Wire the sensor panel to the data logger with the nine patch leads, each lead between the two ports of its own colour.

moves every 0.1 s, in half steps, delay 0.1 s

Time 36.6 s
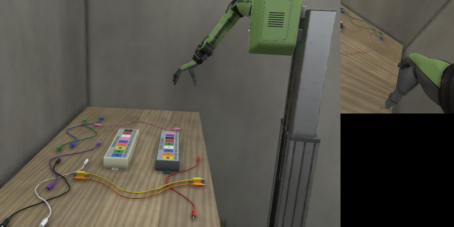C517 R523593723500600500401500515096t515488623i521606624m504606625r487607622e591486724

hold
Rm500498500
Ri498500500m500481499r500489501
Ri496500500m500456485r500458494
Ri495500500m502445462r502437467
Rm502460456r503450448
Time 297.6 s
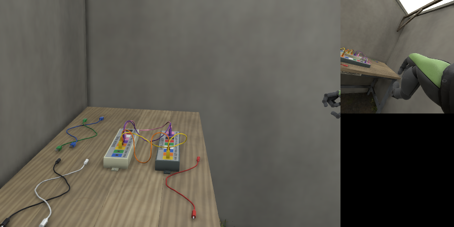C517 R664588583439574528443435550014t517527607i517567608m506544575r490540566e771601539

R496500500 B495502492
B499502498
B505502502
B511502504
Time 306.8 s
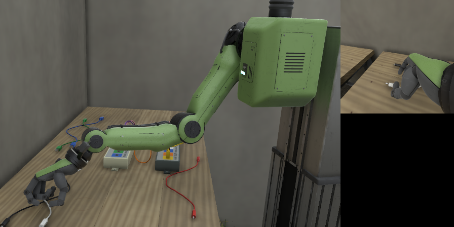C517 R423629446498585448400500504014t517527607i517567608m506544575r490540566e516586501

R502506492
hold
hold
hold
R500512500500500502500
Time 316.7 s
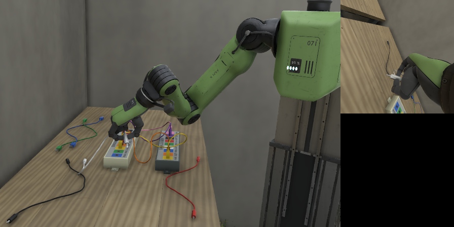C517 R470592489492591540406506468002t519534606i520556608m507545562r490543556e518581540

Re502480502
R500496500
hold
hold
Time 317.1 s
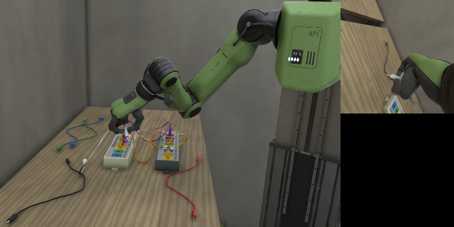C517 R470588489492591540406506468002t519534606i520556608m507545562r490543556e518576540

hold
R500500500
R500500500
R492506508504502500500
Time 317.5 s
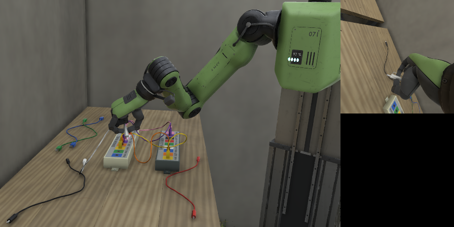C517 R470588489492591540406506468002t519534606i520556608m507545562r490543556e518576540

R476518522510508496500
R460530542516516494500
R449536562522522494500
R445538578524524494500t502509496
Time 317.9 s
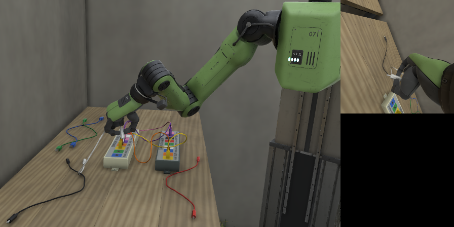C517 R466592494497588546404510474002t519534606i520556608m507545562r490543556e517574541

R447530586526524494500t502511495i501489493
R453520592526526494500t503513494i502487492
R459512596526528494500t502515492i502486490
R465508600526526492500t502516491i504485489
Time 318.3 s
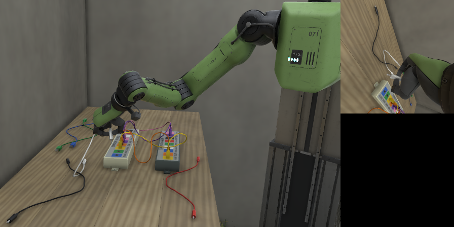C517 R455598513512578562402519496002t520534606i519556608m507545562r490543556e512569546

R471504602526526492500t502518490i504483488
R479500606526524492500
R485500606526522492500
R489500606526524490500t501517491
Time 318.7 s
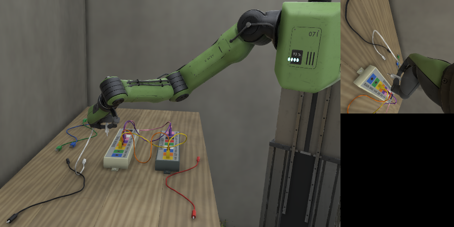C517 R449599536530563572405524520001t521535606i519556607m507545562r490543556e508563550

R493498608524526488500
R497498602522528486500
R503498590516532486500t500519489i504482488
R507498580510538490500
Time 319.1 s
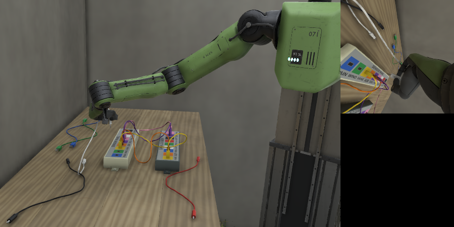C517 R448599559550546573414527542001t520535606i519556607m507545562r490543556e506558554

R513498574510542498500
R519498578512540502500
R525504588514534502500t501518490i504483489
R527514586514524500500t500514493i503486492
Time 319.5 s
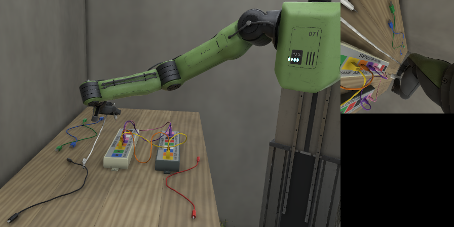C517 R452598576572538558432526568001t519535606i519556608m507545562r490543556e502554552

R523528564508510498500t500512494i503487493
R514536538504498498500t501515492i503485491
R506536514500492500500t501514492i503486491
R502526502498492500500t500510495i502490494r500501499
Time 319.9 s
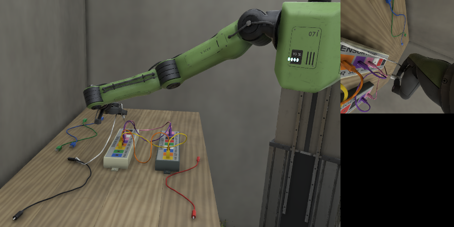C517 R457603590578534552439522576001t518535606i518556608m507545562r490543556e502554553

R500514498t501509496i502490495
hold
Rt501509496
hold
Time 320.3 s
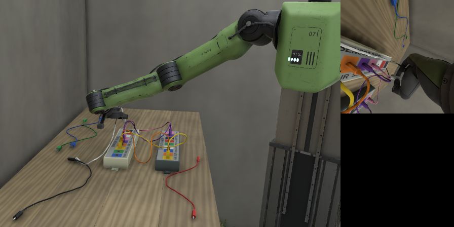C517 R457607591576534555437522574002t518534606i520557608m507545562r490544555e503555553

hold
R500488500502502500500
R500476500502506500500
R500464500504510500500
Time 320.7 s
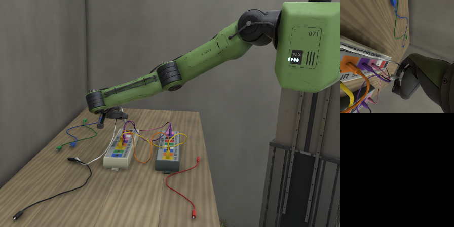C517 R457606591576534555437522574002t518534606i520556608m507545562r490544555e503555553

R502460504504512500500
R500464520508506502500
R500478534512496502500
R500504538510488502500
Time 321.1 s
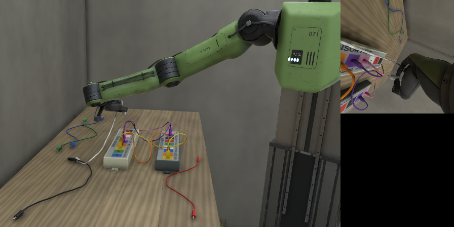C517 R457598592580533551442519579002t518534606i520556608m507545562r490544555e501552554

R498526534506482502500
R498534518502484500500
R500530506498488500500
R500518500
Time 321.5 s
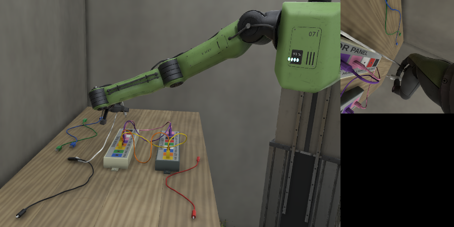C517 R456602599573531561434514573002t518534606i520556608m507545562r490544555e504553558

hold
hold
hold
R500504500
R500518500e500518500
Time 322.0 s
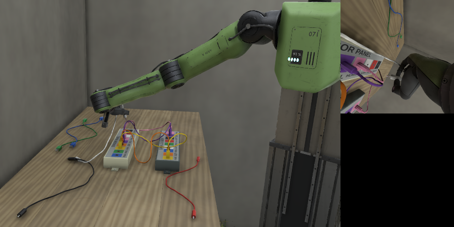C517 R456604600572531562432515571002t518534606i520556608m507545562r490544555e505554558

R500534498e500536502
R500544498e500544502
R498540500e500542502
R500530500e500532500
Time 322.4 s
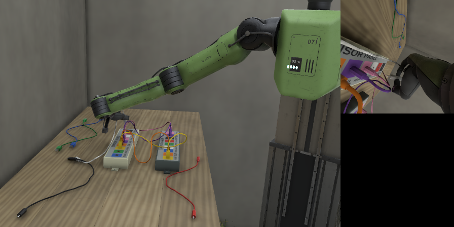C517 R456611599572531562432515571002t518534606i520556608m507545562r490544555e505561558

R500514500e500516500
Rt502512494i501488493r500499501
Rt502514493i501487492
Rt502516492i502485491
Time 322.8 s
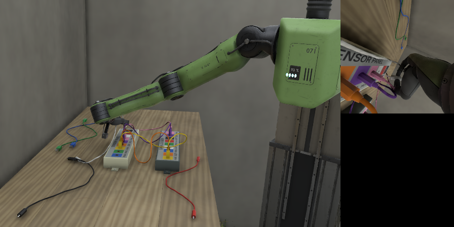C517 R456615600572531562432515571002t517534607i519556608m507545562r490544555e505565558

Rt503517490i504484489
Rt503518490i503483489
Rt504520488i504481487
hold
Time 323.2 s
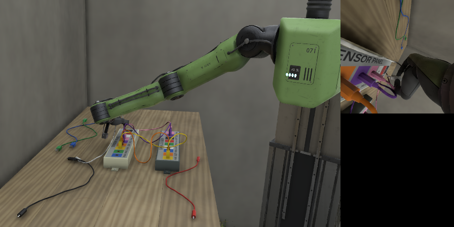C517 R456615600572531562432515571001t516534606i519556608m507545562r490543556e505565558

R506502498504508514500
R510506498508518528500
R512510500510520532500
R510510498508518528500
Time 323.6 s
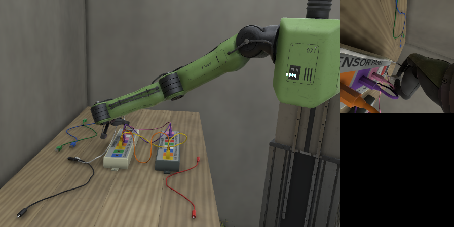C517 R457616599572537559435506576001t516534606i519556608m507545562r490543556e505565558

R508510498506514522500
R506510498504510516500
R504510498504506512500
R502510498
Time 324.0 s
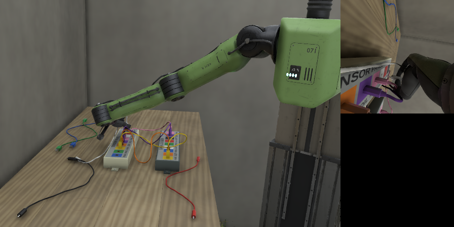C517 R459619599571546553444492582001t515534606i519556608m507545562r490543556e505566557

R502508500502500502500
hold
hold
hold
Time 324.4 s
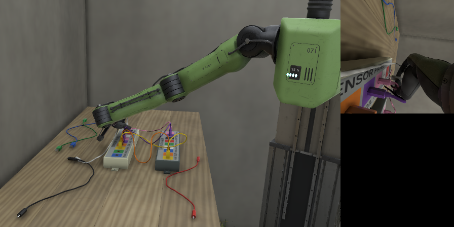C517 R459620599570549553445489583001t515534607i519556608m507545562r490543556e506567557

R500506498502496502500
R498510498502492502500
R500512500502492502500
R500512502502494500500
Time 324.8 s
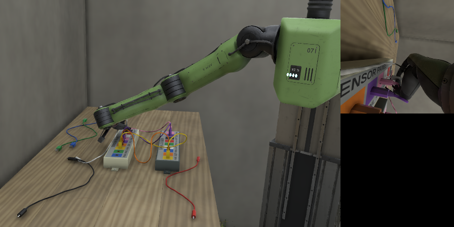C517 R459621599567549556442488580001t515534607i519556608m507545562r490543556e507567558

R500510502500496500500
R500508502500496500500
R502508502
hold
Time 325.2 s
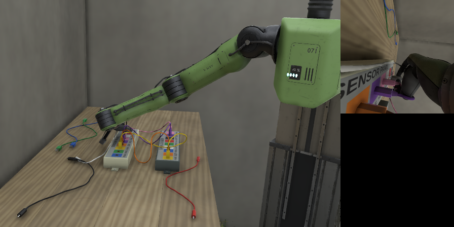C517 R459623599564550558439487578001t514535606i519556608m507545562r490543556e508568559

hold
R502496502502506498500
R502488500502508498500
R500488500502506498500
